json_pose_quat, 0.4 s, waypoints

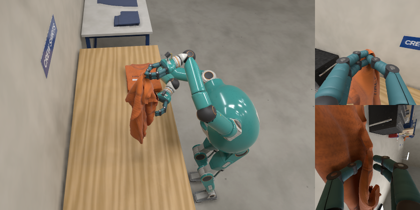R 505 117 1217, 62 77 -14, -78 62 -1, 25, tips 0 -21 145, 12 21 147, -12 21 147. L 544 131 1504, 93 33 -13, 34 -94 1, 0, tips 0 5 146, 12 -6 147, -12 -3 146. Base. Camera 664 1175 2375, -12 -69 -72, -99 14 3
{"right": {"position": [0.505, 0.117, 1.217], "rotation": [0.593, -0.331, 0.678, 0.282], "gripper": 0.025, "thumb": [0.000, -0.021, 0.145], "index": [0.012, 0.021, 0.147], "middle": [-0.012, 0.021, 0.147]}, "left": {"position": [0.544, 0.131, 1.504], "rotation": [0.110, -0.739, -0.131, -0.651], "gripper": 0.000, "thumb": [0.000, 0.005, 0.146], "index": [0.012, -0.006, 0.147], "middle": [-0.012, -0.003, 0.146]}, "base": [0.000, 0.000, 0.000]}

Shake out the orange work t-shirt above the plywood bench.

{"right": {"position": [0.505, 0.118, 1.217], "gripper": 0.010, "thumb": [0.000, -0.014, 0.145], "index": [0.012, 0.013, 0.147], "middle": [-0.012, 0.013, 0.147]}, "left": {"rotation": [0.109, -0.739, -0.131, -0.652], "thumb": [0.000, -0.024, 0.127], "index": [0.012, 0.018, 0.133], "middle": [-0.012, 0.019, 0.134]}}
